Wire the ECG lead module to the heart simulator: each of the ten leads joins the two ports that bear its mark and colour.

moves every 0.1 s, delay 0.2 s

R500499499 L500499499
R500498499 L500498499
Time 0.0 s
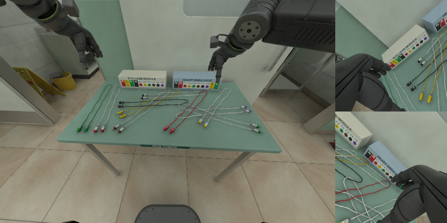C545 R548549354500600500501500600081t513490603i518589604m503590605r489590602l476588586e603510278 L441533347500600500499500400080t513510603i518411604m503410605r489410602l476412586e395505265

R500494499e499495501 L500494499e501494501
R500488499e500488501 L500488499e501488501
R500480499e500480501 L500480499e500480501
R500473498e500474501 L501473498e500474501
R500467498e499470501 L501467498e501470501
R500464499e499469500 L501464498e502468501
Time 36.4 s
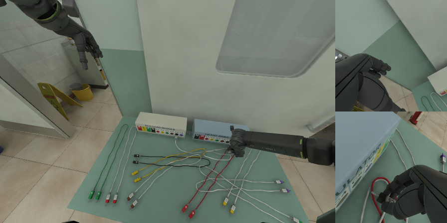C545 R598660331474594522593531481008t512530604i520550605m506551605r491536547l482535543e618565276 L441533347500600500499500400080t513510603i518411604m503410605r489410602l476412586e394505265

R502499513
R501499508
hold
R500499502
hold
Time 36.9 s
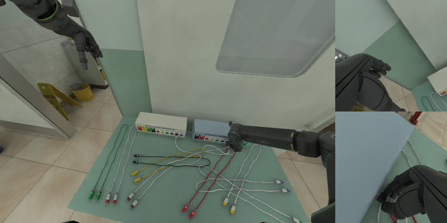C545 R599661337474594522593531480008t513530604i520551606m506551605r491536547l482535543e615565280 L441533347500600500499500400080t513510603i518411604m503410605r489410602l476412586e394505265

hold
hold
hold
R500499501500502500500t503521492i498487495m498489495
R499499501500504500500t506534481i497480491m498482490r500500501
R499499503499505500500t508543470i495475486m498477486
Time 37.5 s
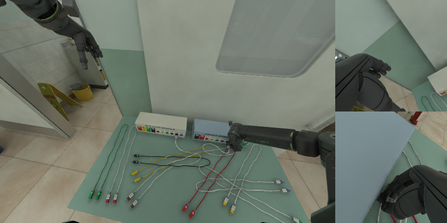C545 R599661337474594522593531480008t512530604i520550606m506551605r491536547l482535543e615565280 L441533347500600500499500400080t513510603i518411604m503410605r489410602l476412586e394505265

R499499504498506500500t509543469i496475486r501500500
R499499506498506501500i499474485r500500499
R499499507498506501500i496475486
R499499508499505501500
R500499508499504500500
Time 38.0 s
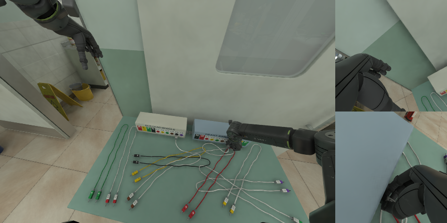C545 R599660339475594522591531473006t512531604i520549605m505549604r492536547l482535543e614565282 L441533347500600500499500400080t513510603i518411604m503410605r489410602l476412586e394505265

R500499510
R500499510
hold
R499499508t510543467i496476487
hold
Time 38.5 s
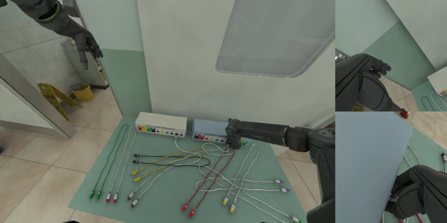C545 R599660341476595521590530468006t510531604i519549605m505550605r491536547l482535543e612566285 L441533347500600500499500400080t513510603i518411604m503410605r489410602l476412586e395505266

hold
hold
Rt511541469m498475485
R498499504t508534480i497480491m499480490
R498499503t503513495i499493497m500493497
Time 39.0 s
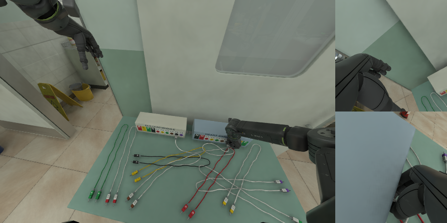C545 R599661341476595521590530468006t509533603i519550605m505552605r491536547l482535543e612566285 L441533347500600500499500400080t513510603i518411604m503410605r489410602l476412586e394505266

R498499501t500499500i500501500m499500500
R498500499501498500500t500499500m500501500
R498500497502496500500t500498500i500501500m500501500
R499500496502495500500t501498500i500501500m500501500
R499499496502494500500t501493500i500504499m500503499r500499501l500499501
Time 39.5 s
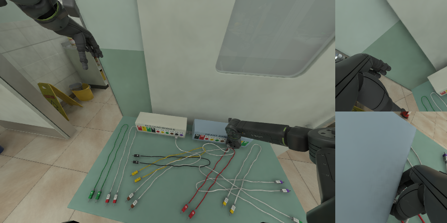C545 R599661341476595522590530469010t508531603i519553606m505555606r491536547l482535543e612566284 L441533347500600500499500400080t513510603i518411604m503410605r489410602l476412586e394505265

R500496496502495500500t503493501m500503499r500498503l500500502
R501491493502495500500m500502499r500499505l500498504
R501483485502496500500t503497501i501500500m500499500r500499503l500499503
R499475474502496500500i500498500m500497500r500500502
R494470461501497500500r500500502l501499503
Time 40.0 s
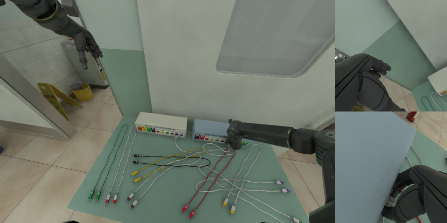C545 R599659339474594522592531476021t511524604i519557605m505558605r491534551l482534546e614565282 L441533347500600500499500400080t513510603i518411604m503410605r489410602l476412586e394505265

R490468452
R489473456
R491480466500499500500r500500502l500500501
R494488479l500500501
Rr500500502
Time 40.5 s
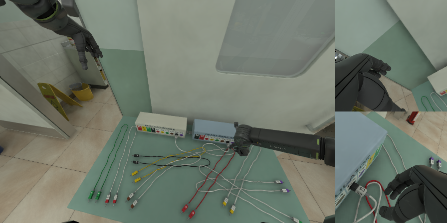C545 R597649325474594523593531479019t512523604i519555605m505555605r491534553l482533549e622560270 L441533347500600500499500400080t513510603i518411604m503410605r489410602l476412586e394505265

hold
hold
hold
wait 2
Li501500500r500507501l500501501
Lm501500500r500532497l501517506
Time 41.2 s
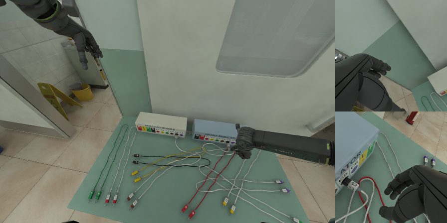C545 R596647321474594523593531480019t512523604i519555605m505555605r491534555l482533550e624559266 L441533347500600500499500400080t513510603i518411604m503410605r489410602l476412586e394505265

Li502500500r501553476l505544499
Lm502500500r502548460l506553476
Lr502526458l504537460
Lr500506474l501514465
Lr500500489
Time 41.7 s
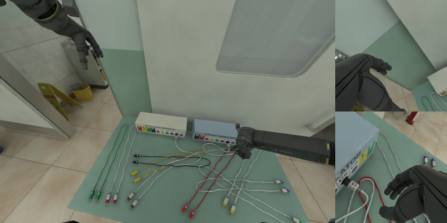C545 R596647321474594523593531480019t512523604i519555605m505555605r491534555l482533550e624559266 L441533347500600500499500400080t513510603i520411604m505410605r491465574l482462577e394505265

Lr500499496l501500495
R499499500 Ll501500498
R498497500500498500500
R496494500500495499500
R493491501500490499500
R490487502500486499500e501493500
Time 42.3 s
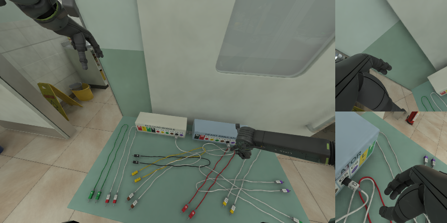C545 R596647322473594522593531480019t512523604i519555605m505555605r491534555l482533550e624559267 L441533347500600500499500400080t513511603i520411604m505410605r491466556l482467550e394505265

R487483503500482499500e500492501
R485480504500479498500
R484479504500477498500
R483478504500476498500
R483479504500476498500
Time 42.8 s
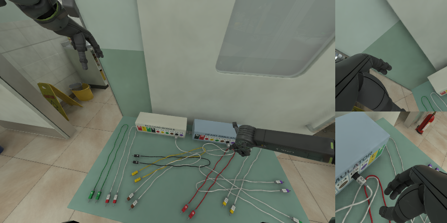C545 R591641323471594516596529500019t512523604i519555605m505555605r491534555l482533550e625556266 L441533347500600500499500400080t513511603i520411604m505410605r492466555l482467550e394505265

R483478504500477498500
R483479504500477499500
R484479504500478499500
R485481504501480499500
R488485503501484499500
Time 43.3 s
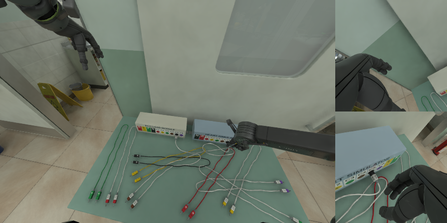C545 R585634324470595508592527527019t512523604i519555605m505555605r491534555l482533550e625554266 L441533347500600500499500400080t513511603i520411604m505410605r492466555l482467550e394505265

R491489502501488499500
R494493500
R497496500500496500500
hold
hold
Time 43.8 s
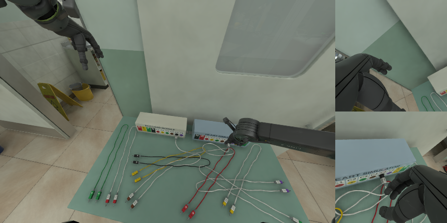C545 R581629326470595502585526546019t512523604i519555605m505555605r491534555l482533550e625553265 L441533347500600500499500400080t513511603i520411604m505410605r492466555l482467550e394505265

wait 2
L501500498
L506506498500501503500
L517516498499502507500e509498512
L529529500500504513500e515498521
L537539508503507516500e519500529
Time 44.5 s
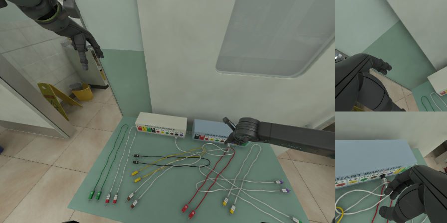C545 R581628326470595501584526547019t512523604i519555605m505555605r491534555l482533550e625553265 L442534347499600500499500400080t513511603i520411604m505410605r492466555l482467550e395505266

L537544522509512516500
L533545538516518513500
L531546549521525511500
L535551552524533510500
L544560546524541510500e511529537
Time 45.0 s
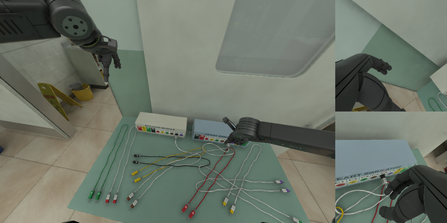C545 R581628326470595501584526547019t512523604i519555605m505555605r491534555l482533550e625553265 L453547352481598507488505401080t513511603i520411604m505410605r492466555l482467550e401505275

L556571532523550511500e512534538
L568584511519559511500e513539538
L576596485514568511500e514545538
L581599459510576511500e517546536
L578592438507583512500
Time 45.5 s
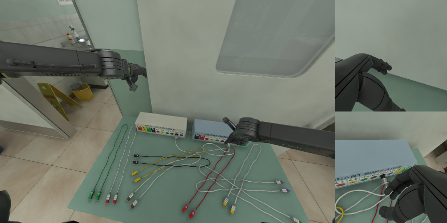C545 R581628326470595501584526547019t512523604i519555605m505555605r491534555l482533550e625553265 L471570370483587546438526426080t513511603i520411604m505410605r492466555l482467550e406515289

L566583423504586514500e527535530
L546579412500587517500e530530527
L519579408496585522500e533528525
L490579409492581527500e533527522
Re499497503 L464574419490576532500e532526519
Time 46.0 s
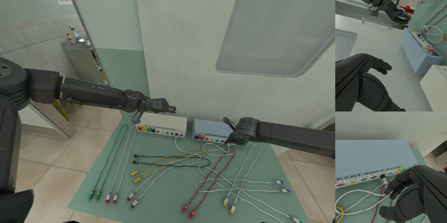C545 R581628325470595501584526547019t512523604i519555605m505555605r491534555l482533550e625553265 L501603350524582552403515521080t513511603i520411604m505410605r492466555l482467550e415530301

L446565433489569534500e532526517
L435554449490562536500e530523514
L432542465491553536500e529521512
L435529479493545534500e524518509
L443519489494537530500e520517507
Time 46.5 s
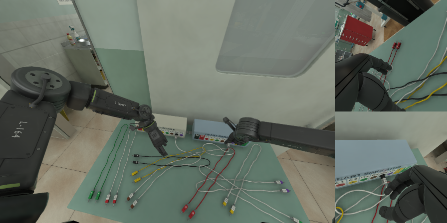C545 R581628325470595501584526547019t512523604i519555605m505555605r491534555l482533550e625552265 L488633317520597512471494596080t513511603i520411604m506410605r492466555l482467550e428541309

L454511496496528525500e516513505
L466506499497520519500
L478503501498512512500
hold
hold
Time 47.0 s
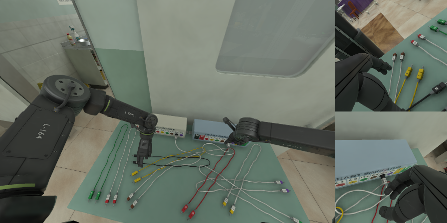C545 R581628325470595501584526547019t512523604i519555605m505555605r491534555l482533550e625552265 L469640313490599503514498599080t513511603i520411604m506410605r492466555l482467550e433545311

hold
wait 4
L499499498
L498499498
hold
hold
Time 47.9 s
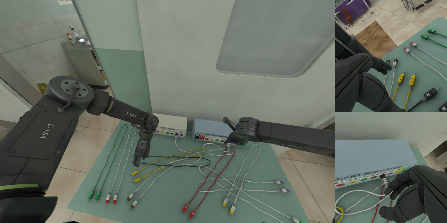C545 R581628326470595501584526547019t512523604i519555605m505555605r491534555l482533550e625552265 L467640314485599503519500598080t513511603i520411604m506410605r492466555l482467550e434545312

hold
hold
L497508499t500495501i500508501m500505500
L494518499t500490501i500513501m500511500
L489533500501500500500t500489501i500514501m500512500
L486544501t500487500i500512500m500512500
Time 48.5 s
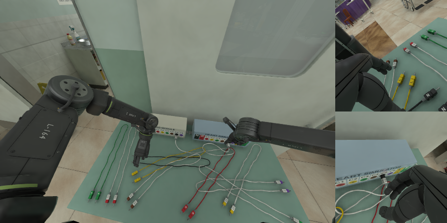C545 R581628326470595501584526547019t512523604i519555605m505555605r491534555l482533550e625552265 L466641313485599503519500598080t513510603i520413605m505411605r492466555l482467550e434546312

L486544501t500488500i500511500m500512500
L489536500t500488500i500511500m500512500
L493522499t500487500i500512500m500512500
L496511499t500488500i500512500m500512500
Lt500490500i500506500m500511500
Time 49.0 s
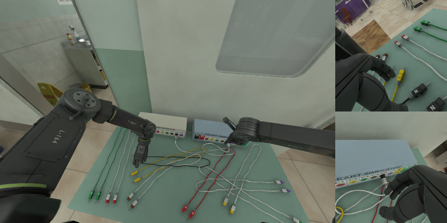C545 R581628325470595501584526547019t512523604i519555605m505555605r491534555l482533550e625552265 L462656314485599503519500598044t513490605i520434606m505432605r492466555l482467550e435557311

Lt500495500i500505500m500505500
Lt500497500m500504500
Lt500500499m500501500
L499500499t501490497i499506498m500506498r500500499l500500499
L496502500500499500500t500498500i500501500m500501500r500501500l500499500
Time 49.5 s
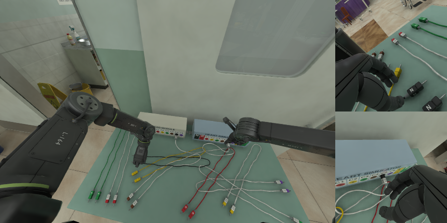C545 R581628326470595501584526547019t512523604i519555605m505555605r491534555l482533550e625552265 L461658314485599503519500598023t513479605i520444606m505443605r492466555l482467550e435558312

L492506500500497500500t501488497i499506498m500506498r500500499l500500499
L486513501500495499500t499503502i501497501m500498501r500500501l500500501e489514496
L481519501500494499500t499503501e483520493
L483522501e486525493
L487522500500497500500e495521495
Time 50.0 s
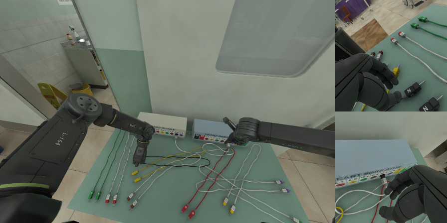C545 R581628326470595501584526547019t512523604i519555605m505555605r491534555l482533550e625552265 L460659314485599503517500599009t513471603i519449604m505448604r492466555l482467550e434560311

L493517500t500501500e500517497
L497512500
hold
L499503499
hold
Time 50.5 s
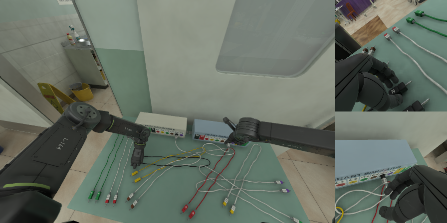C545 R581628326470595501584526547019t512523604i519555605m505555605r491534555l482533550e625552265 L455667315485599502513500599019t512476604i520445606m505445605r492466556l482467551e431567309

hold
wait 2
Lt500495500i500506500m500505500
hold
Li500506500m500505500
Lt500496500i500507499m500505500
